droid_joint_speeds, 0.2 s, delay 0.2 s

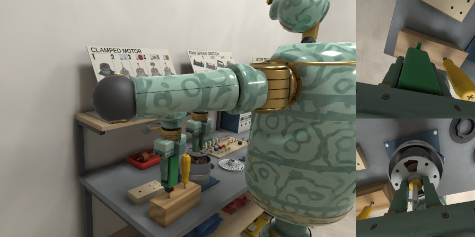R joints 72 13 -84 97 107 -114 -59, 399 2 155, -1 0 -100, -1 -100 0, 26. L joints 89 63 -107 134 100 -91 109, 316 249 160, -1 0 -100, 14 -99 -1, 43. Torso joints 393. Base. Camera -194 779 548, 65 -71 -27, -73 -68 5

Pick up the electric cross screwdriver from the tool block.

[0.00, 0.00, 0.00, 0.00, 0.00, 0.00, 0.00, 1.00, 0.00, 0.00, 0.00, 0.00, 0.00, 0.00, 0.00, 0.70, 0.000, 0.000, 0.000, 0.00]
